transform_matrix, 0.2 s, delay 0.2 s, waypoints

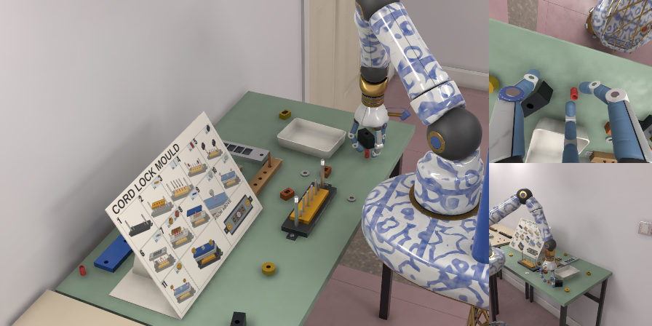R 348 -325 29, 1 0 -100, 25 97 0, 58, tips 0 -62 152, 21 13 147, -21 12 147. Base. Camera -198 1341 1209, 41 -71 -57, -88 -46 -5
matrix: -0.969 0.247 0.008 0.348 0.247 0.969 0.001 -0.325 -0.007 0.003 -1.000 0.029; gripper: 0.058; thumb: 0.000 -0.062 0.152; index: 0.021 0.013 0.147; middle: -0.021 0.012 0.147
base: 0.000 0.000 0.000

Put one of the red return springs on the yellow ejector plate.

matrix: -0.968 0.250 0.008 0.348 0.250 0.968 0.002 -0.324 -0.008 0.004 -1.000 0.027; gripper: 0.069; thumb: 0.000 -0.080 0.148
base: -0.001 0.001 0.000
